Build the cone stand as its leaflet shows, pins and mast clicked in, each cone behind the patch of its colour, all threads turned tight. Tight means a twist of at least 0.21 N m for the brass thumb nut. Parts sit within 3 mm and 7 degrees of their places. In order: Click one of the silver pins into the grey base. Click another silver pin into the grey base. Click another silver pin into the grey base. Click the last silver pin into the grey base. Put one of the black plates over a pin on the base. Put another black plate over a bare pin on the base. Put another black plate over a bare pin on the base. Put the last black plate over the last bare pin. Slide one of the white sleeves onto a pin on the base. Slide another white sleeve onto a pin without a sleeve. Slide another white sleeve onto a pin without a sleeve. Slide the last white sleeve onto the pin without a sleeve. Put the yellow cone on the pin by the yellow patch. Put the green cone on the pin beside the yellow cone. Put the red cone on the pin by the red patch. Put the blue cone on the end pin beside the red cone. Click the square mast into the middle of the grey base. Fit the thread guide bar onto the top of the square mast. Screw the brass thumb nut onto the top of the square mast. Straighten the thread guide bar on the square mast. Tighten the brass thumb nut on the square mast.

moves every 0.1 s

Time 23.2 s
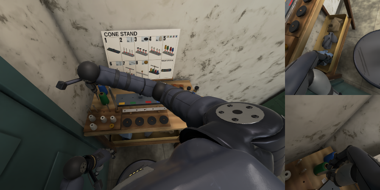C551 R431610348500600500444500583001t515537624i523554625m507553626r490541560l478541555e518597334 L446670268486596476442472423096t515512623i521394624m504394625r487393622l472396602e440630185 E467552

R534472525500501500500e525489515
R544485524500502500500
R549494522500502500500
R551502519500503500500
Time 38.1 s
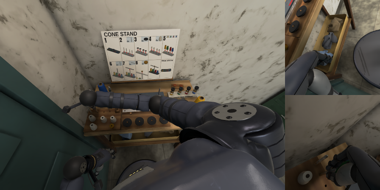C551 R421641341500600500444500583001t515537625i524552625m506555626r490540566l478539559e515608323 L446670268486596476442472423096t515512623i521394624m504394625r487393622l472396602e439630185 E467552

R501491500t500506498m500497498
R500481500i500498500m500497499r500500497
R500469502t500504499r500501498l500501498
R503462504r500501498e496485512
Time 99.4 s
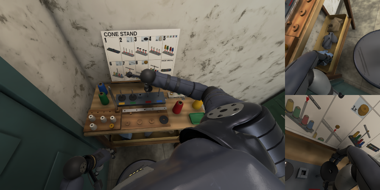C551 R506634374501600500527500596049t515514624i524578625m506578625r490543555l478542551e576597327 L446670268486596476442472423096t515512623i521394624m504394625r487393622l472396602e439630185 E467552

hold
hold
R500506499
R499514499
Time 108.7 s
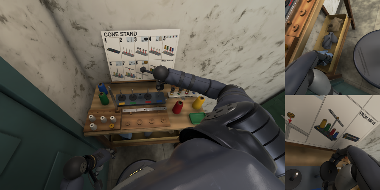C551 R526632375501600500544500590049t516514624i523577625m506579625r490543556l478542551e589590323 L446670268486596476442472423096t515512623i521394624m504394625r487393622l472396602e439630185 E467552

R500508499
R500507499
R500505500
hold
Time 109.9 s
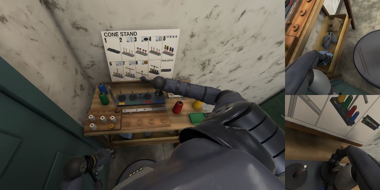C551 R525649375501600500544500590049t515514624i524577626m506579625r490543556l478542551e588595320 L446670268486596476442472423096t515512623i521394624m504394625r487393622l472396602e439630185 E467552

R500524500
R500516499
R500508499
hold
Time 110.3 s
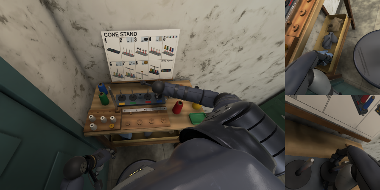C551 R525656375501600500544500590049t515514624i524577626m506579625r490543556l478542551e587598318 L446670268486596476442472423096t515512623i521394624m504394625r487393622l472396602e439630185 E467552

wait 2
R500500500t501507499i500496499m500496499
Rt500499500i500499500m500499500
Rt500499500i500502500m500502500
R499497500t500498500i500503500m500503500
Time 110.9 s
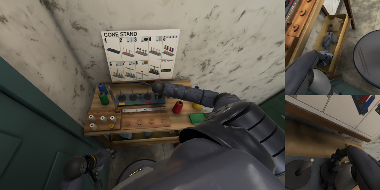C551 R526656375501600500544500590052t515512624i524578626m507580626r490543556l478542551e587598318 L446670268486596476442472423096t515512623i521394624m504394625r487393622l472396602e439630185 E467552

R499488500t500497500i500504500m500504500
R501480498t500495500i500506500m500505500r500499502l500499501
R505481491t500497500m500503500r501497503l500499503
R509487481r500499505
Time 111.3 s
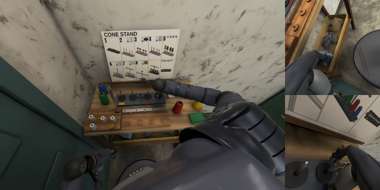C551 R526650374501600500544500590061t515509624i524584626m507585626r490542557l478541552e589595319 L446670268486596476442472423096t515512623i521394624m504394625r487393622l472396602e439630185 E467552

R513494467500499500500r500499503l501499505
R515500454500498500500r500501505e526481488
R511503447499495500500r500499505l500500503e524481488
R505504445499493500500r500499504l500500502e518486489
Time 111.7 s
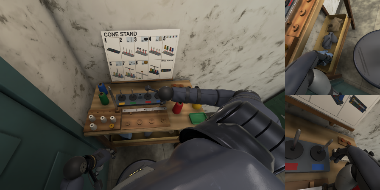C551 R531648359500600501542499591062t515508624i524585626m507585626r490541563l478540557e599588314 L446670268486596476442472423096t515512623i521394624m504394625r487393622l472396602e439630185 E467552

R495504446499490500500r500500502
R486503448500487500500r500500501
R474501453500485500500l501500501
R465499459499483500500
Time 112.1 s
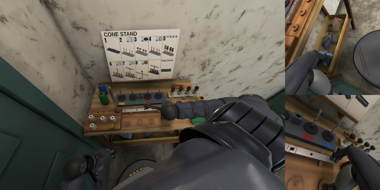C551 R526649334500600500524499597062t515508624i524585626m507585626r490540566l478540559e600591309 L446670268486596476442472423096t515512623i521394624m504394625r487393622l472396602e439630185 E467552

R457497468499481500500l500499501
R452496476500481500500l500499501e468536500
R448495482500482500500e461534505
R446494487500482500500
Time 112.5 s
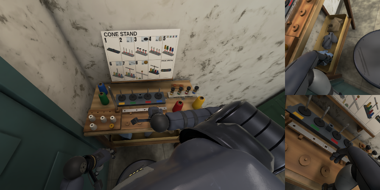C551 R506648322500600500496500600062t515508624i524585626m507585626r490540566l479539560e587606309 L446670268486596476442472423096t515512623i521394624m504394625r487393622l472396602e439630185 E467552

R445493492499483500500
R445493496499485500500
R445493500500486501500e452515512
R445493502500487501500e452509513
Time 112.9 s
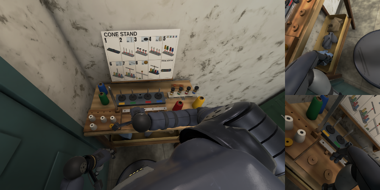C551 R482645320501600500473500596062t515508624i524585626m507585626r490540566l479539560e566616313 L446670268486596476442472423096t515512623i521394624m504394625r487393622l472396602e439630185 E467552

R446493504500488501500e452506512
R446494505500489500500e453503510
R446495507500490500500e454500509
R445495509500490501500e455497508
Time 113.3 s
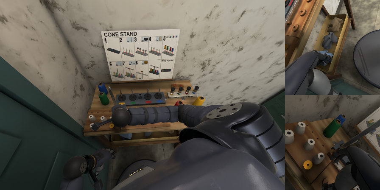C551 R462642322501600500459500591062t515508624i524585626m507585626r490540566l479539560e545618317 L446670268486596476442472423096t515512623i521394624m504394625r487393622l472396602e439630185 E467552

R446498511500491501500e457495507
R449501512500492501500e461493505
R460507510500493501500
R473511507500495501500
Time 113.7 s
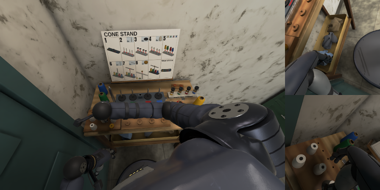C551 R438643327501600500446500584062t515508624i524585626m507585626r490540566l479539560e528615319 L446670268486596476442472423096t515512623i521394624m504394625r487393622l472396602e440630185 E467552

R488509504500497501500
hold
R501501501
hold
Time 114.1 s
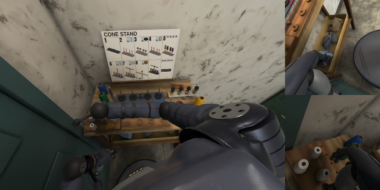C551 R434645328500600500444500583062t515508624i524585626m507585626r490540566l479539560e526615319 L446670268486596476442472423096t515512623i521394624m504394625r487393622l472396602e439630185 E467552

Rt500505500i500496500m500496500
R501503499t500513500i500489500m500488500
R501506498i500489500m500488500
R501510497t500502500i500499499m500499499
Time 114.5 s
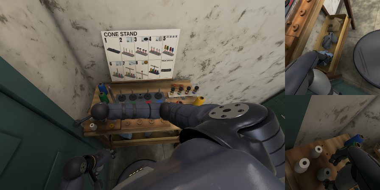C551 R434646328500600500444500583043t515518624i524576626m507575626r490540566l479539560e527615319 L446670268486596476442472423096t515512623i521394624m504394625r487393622l472396602e439630185 E467552

R501512498t501507499i499497499m500497499r500500499l500500498
R500514499t500502500i500496500m500497500r500500501l501500500
R500514500t500503500i500496500r500500501
R500511500t500501500i500499500m500499500r500500501
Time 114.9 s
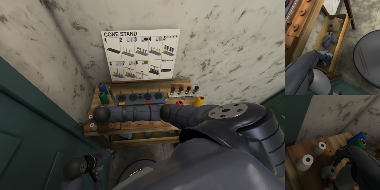C551 R435652327500600500444500583036t515522624i524572625m507572625r490540566l479539560e528617317 L446670268486596476442472423096t515512623i521394624m504394625r487393622l472396602e439630185 E467552

R500507500t500508499i499497500m500496499r500500498l500501498
R500504500t500501500i500499500m500499500r500500499l499500500
Rt500505499i500496499m500497499r500500498l500500499
Rt500496501i500501500m500502501r500500501l500500501
hold
